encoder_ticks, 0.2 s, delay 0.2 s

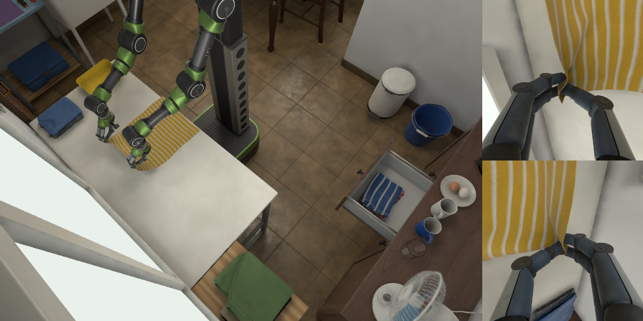R joints -11 27 50 0 -82 -4, 672 -97 352, 55 16 -82, 79 22 58, 0, tips 0 -3 141, 12 5 144, -12 6 145. L joints -8 23 57 0 -85 -6, 657 131 354, 56 -14 -82, -79 20 -57, 0, tips 0 2 140, 12 -5 144, -12 -6 145. Torso joints 842. Base. Camera 740 1008 1827, -28 -31 -91, -69 72 -3
1919,2357,2615,2044,1119,1998,0,0,-3,141,12,5,144,-12,6,145,1955,2305,2701,2044,1084,1982,0,0,2,140,12,-5,144,-12,-6,145,842,0,0,2048

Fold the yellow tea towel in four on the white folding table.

1904,2243,2844,2041,1000,2013,0,0,13,132,12,-9,137,-12,-9,137,1952,2223,2873,2044,993,1979,0,0,-13,132,12,8,137,-12,10,137,842,0,0,2048
